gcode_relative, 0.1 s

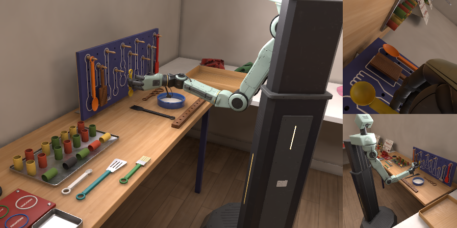R 386 660 166, 56 83 0, -83 56 4, 11, tips 19 40 148, 31 70 150, 8 70 150, -13 51 67. Base. Camera -1281 648 744, 90 -11 -42, -10 -99 5

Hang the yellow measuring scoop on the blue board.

G91 G1 X2.9 Y5.1 Z-0.7 A-0.2 B-0.2 C0.5 S0.0
